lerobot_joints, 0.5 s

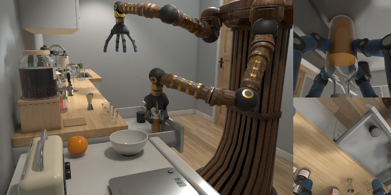R joints -28 102 80 92 78 100 24, 693 -425 1231, 0 0 -100, 0 100 0, 195, tips 0 -110 179, 109 0 179, 0 109 179, -109 0 179. L joints 43 45 -77 100 69 -94 -106, 615 49 861, -15 -41 -90, 88 36 -31, 51, tips 0 36 178, 38 0 178, 1 -34 177, -33 0 177. Torso joints 364. Camera 1097 1228 1261, -33 -92 -22, -94 34 0
{"right_j1.pos": -28.2, "right_j2.pos": 101.6, "right_j3.pos": 79.7, "right_j4.pos": 92.2, "right_j5.pos": 78.0, "right_j6.pos": 99.5, "right_j7.pos": 23.9, "right_grip.pos": 100, "right_thumb_x.pos": 0.0, "right_thumb_y.pos": -109.6, "right_thumb_z.pos": 178.9, "right_index_x.pos": 109.4, "right_index_y.pos": 0.0, "right_index_z.pos": 179.0, "right_middle_x.pos": 0.0, "right_middle_y.pos": 109.4, "right_middle_z.pos": 179.0, "right_ring_x.pos": -109.4, "right_ring_y.pos": 0.0, "right_ring_z.pos": 179.0, "left_j1.pos": 42.7, "left_j2.pos": 44.9, "left_j3.pos": -76.8, "left_j4.pos": 99.8, "left_j5.pos": 69.0, "left_j6.pos": -94.0, "left_j7.pos": -105.9, "left_grip.pos": 26, "left_thumb_x.pos": 0.0, "left_thumb_y.pos": 36.2, "left_thumb_z.pos": 178.2, "left_index_x.pos": 38.2, "left_index_y.pos": -0.4, "left_index_z.pos": 177.8, "left_middle_x.pos": 0.7, "left_middle_y.pos": -34.5, "left_middle_z.pos": 177.4, "left_ring_x.pos": -32.8, "left_ring_y.pos": -0.1, "left_ring_z.pos": 177.3, "t1.pos": 364.1}

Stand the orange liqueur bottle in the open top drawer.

{"right_j1.pos": -28.1, "right_j2.pos": 101.6, "right_j3.pos": 79.7, "right_j4.pos": 92.1, "right_j5.pos": 78.0, "right_j6.pos": 99.5, "right_j7.pos": 24.1, "right_grip.pos": 100, "right_thumb_x.pos": 0.0, "right_thumb_y.pos": -109.6, "right_thumb_z.pos": 178.9, "right_index_x.pos": 109.4, "right_index_y.pos": 0.0, "right_index_z.pos": 179.0, "right_middle_x.pos": 0.0, "right_middle_y.pos": 109.4, "right_middle_z.pos": 179.0, "right_ring_x.pos": -109.4, "right_ring_y.pos": 0.0, "right_ring_z.pos": 179.0, "left_j1.pos": 42.8, "left_j2.pos": 44.4, "left_j3.pos": -77.2, "left_j4.pos": 99.1, "left_j5.pos": 68.4, "left_j6.pos": -93.5, "left_j7.pos": -106.6, "left_grip.pos": 19, "left_thumb_x.pos": 1.0, "left_thumb_y.pos": 7.2, "left_thumb_z.pos": 162.2, "left_index_x.pos": -2.8, "left_index_y.pos": 3.6, "left_index_z.pos": 152.8, "left_middle_x.pos": -1.1, "left_middle_y.pos": 2.6, "left_middle_z.pos": 156.4, "left_ring_x.pos": 3.3, "left_ring_y.pos": -1.1, "left_ring_z.pos": 156.3, "t1.pos": 364.0}
